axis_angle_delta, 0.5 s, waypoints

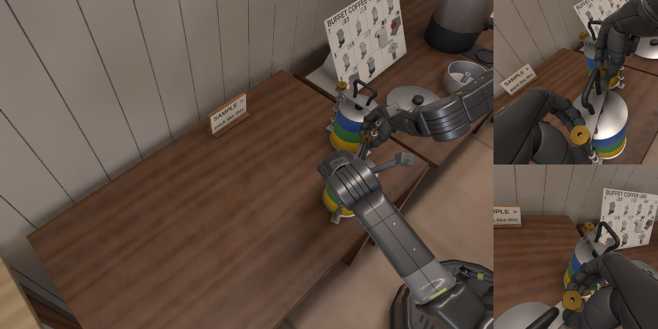R 605 84 193, 27 21 -94, 62 -79 0, 23, tips 14 27 124, 23 65 125, 7 65 126, -10 42 57, -22 42 51. L 586 226 191, -22 -27 -94, -77 64 -1, 22, tips 16 -27 124, 24 -64 125, 6 -64 125, -10 -42 56, -22 -42 51. Base. Camera 507 728 883, 35 -47 -81, -81 -58 -1

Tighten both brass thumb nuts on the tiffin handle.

right position: 0.0 -0.1 0.0; rotation: 0.01 0.02 -1.00 8.4; gripper: 0.8; thumb: 0.3 1.0 -0.2; index: -0.1 -0.3 -0.1; middle: 0.0 -0.6 -0.2; ring: 0.0 0.1 -0.1; little: 0.1 -0.1 0.0
left position: 0.0 0.0 0.0; rotation: -0.01 0.00 -1.00 8.5; gripper: 0.7; thumb: 0.0 -1.4 -0.4; index: -0.1 0.8 -0.2; middle: 0.0 0.5 -0.2; ring: 0.0 0.0 0.0; little: 0.0 0.0 0.0
base: 0.0 0.0 0.0
